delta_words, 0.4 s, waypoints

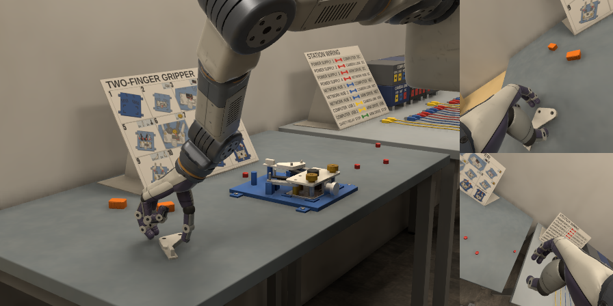R 586 103 1704, 0 100 0, -72 0 69, 33, tips 15 23 124, 24 71 125, 7 70 125, -10 40 66, -21 39 60. L -120 409 1056, 0 100 0, 92 0 -38, 52, tips 15 -13 124, 24 -80 125, 6 -81 126, -10 -40 66, -21 -39 59. Base. Camera 1233, 0 24 97, 100 2 0

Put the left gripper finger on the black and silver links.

R right 0 tipnear 1 open 1t500500500r500500500l501500499 L down 8 tipaway 0 close 1t500500500i500500500m500500500r500500500l500500500 B500501500
